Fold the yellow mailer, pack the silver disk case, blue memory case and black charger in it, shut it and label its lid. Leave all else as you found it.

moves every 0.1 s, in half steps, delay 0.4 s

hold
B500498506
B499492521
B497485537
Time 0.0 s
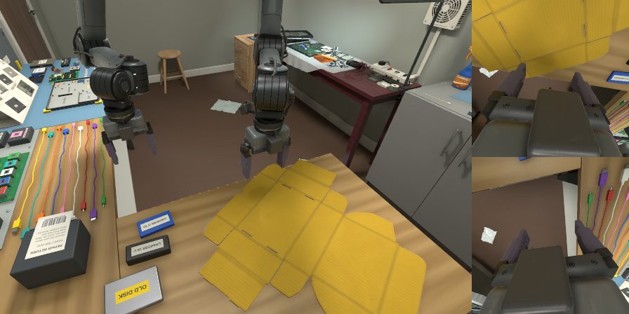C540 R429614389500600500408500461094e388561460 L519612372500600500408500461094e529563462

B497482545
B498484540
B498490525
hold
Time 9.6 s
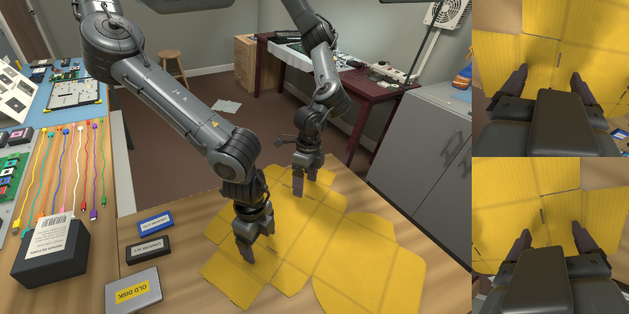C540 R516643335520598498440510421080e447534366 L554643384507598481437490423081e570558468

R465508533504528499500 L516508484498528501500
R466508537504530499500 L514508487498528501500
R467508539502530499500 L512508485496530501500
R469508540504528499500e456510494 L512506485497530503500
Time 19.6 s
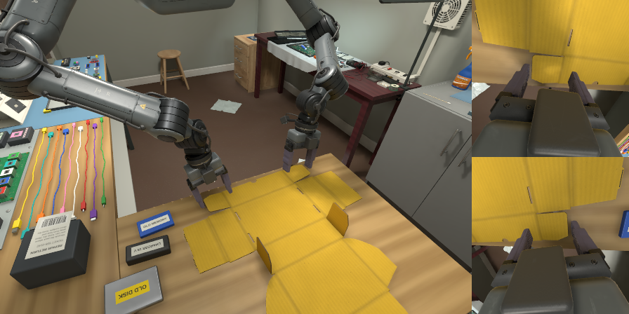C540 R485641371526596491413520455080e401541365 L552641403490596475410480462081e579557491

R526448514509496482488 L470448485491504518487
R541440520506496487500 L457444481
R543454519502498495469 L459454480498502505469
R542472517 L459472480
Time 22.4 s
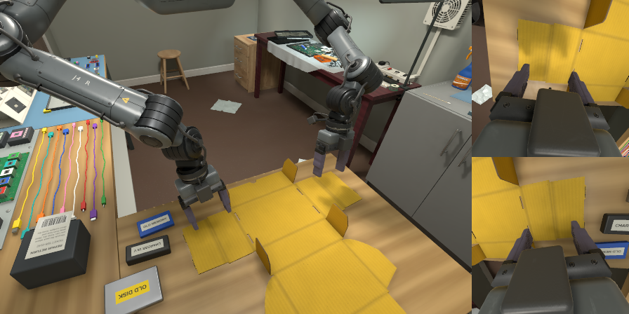C540 R484631345521597486412512455080e401532360 L574632388498597476409488460081e583551480

hold
R501504497 L499504498
R501528496 L499528496
R496550495 L494550496499502498500
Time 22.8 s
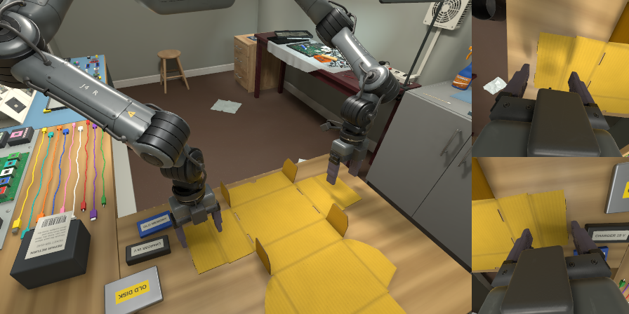C540 R479636338510599490410504456080e408532359 L583636387502599486410496457081e581548469

R497542497498502501500 L495542498
R497524497 L499522498
R501514497 L501512497
R503512501 L499512498
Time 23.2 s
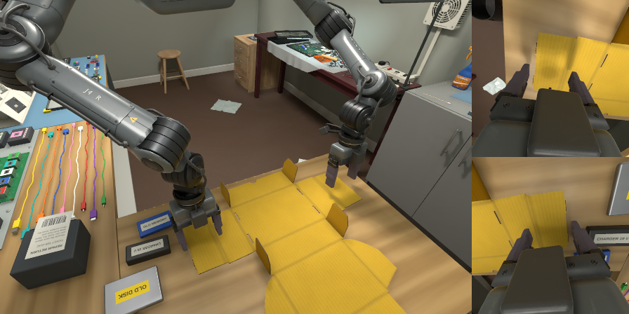C540 R479642337510599490410504456080e410535360 L582642387502599486409496458081e579550467

R508508506 L490508495
R516502509 L482502491
R516496509 L483496493
R508486506 L489486498
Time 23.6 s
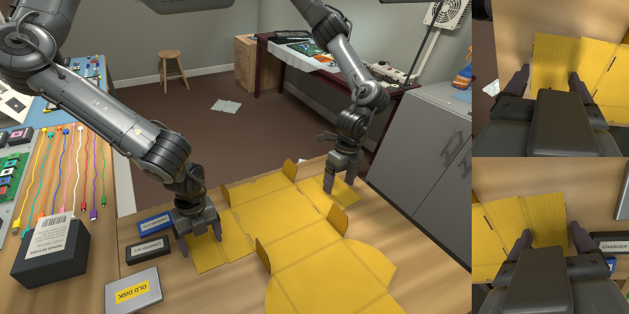C540 R479645337509599489410503457080e412537361 L582646386503599486409497458081e577551466

R510478505501500497500 L490478495499500503500
R512474504502498495500e493484492 L491474492498500505500e510490503
R515474506502498493500 L489474493e510490503
R515476506502500493500 L487478494498500505500
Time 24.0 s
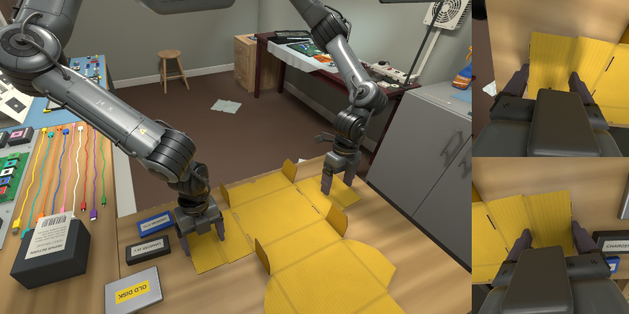C540 R480645337508599488410503457082e413537361 L580645385503599486409497458082e577551466

R513486506 L488488496
R511494507503500497500 L490496495
hold
hold
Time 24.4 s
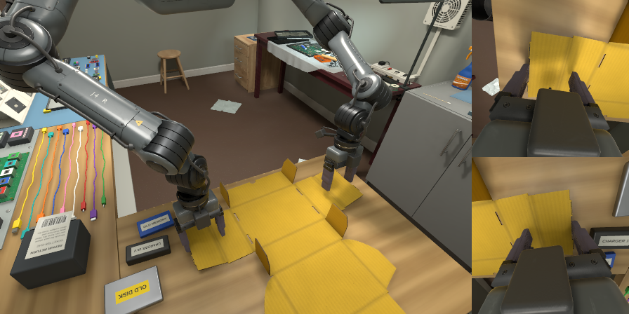C540 R481640338510599489410504456082e411534360 L580640385502599486409496458082e579549466

hold
R492510496492500494500 L507510502489500498500
R477522489482500491500 L520520508483500493500
R480528496482502491500 L513528513482500491500
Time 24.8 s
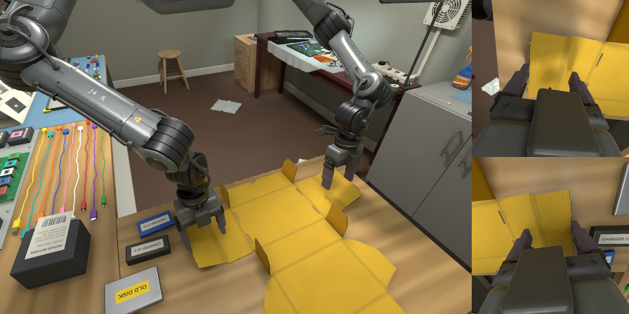C540 R481639338510599489410505457082e411534359 L579639385502599486410495458082e579549467

R497524499484502491500 L498524501483500493500
R512514504490500495500 L489514493490500495500
R518500509 L484500491
R517482507501498497500 L484482491498500501500
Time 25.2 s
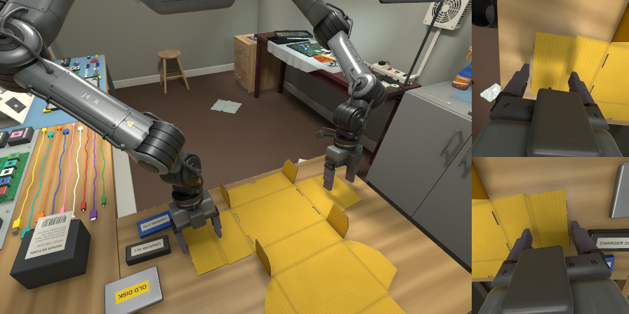C540 R478642337514597481410504456080e406535360 L582642386505597478409496458081e580550472

R516466505502498493500 L484466491496502506500
R522456509503498490500 L478458491494504508500
R529452516505496490500e490478491 L472452486495504510500
R534450518507494485500 L465450484493506517500
